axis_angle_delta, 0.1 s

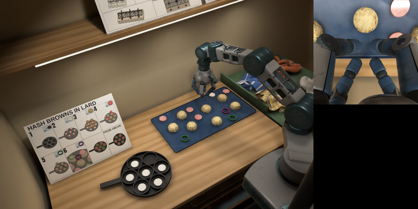R 671 11 114, -1 0 -100, 70 71 0, 26, tips 0 -22 158, 23 0 158, 0 23 157, -23 0 157. Base. Camera -227 685 1024, 69 -30 -66, -47 -88 -9

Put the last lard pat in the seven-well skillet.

position: 2.9 -4.5 -0.1; rotation: -0.53 -0.81 -0.24 0.4; gripper: 2.6; thumb: 0.0 0.1 0.0; index: 0.0 0.0 0.0; middle: 0.0 -0.1 0.0; ring: 0.0 0.0 0.0
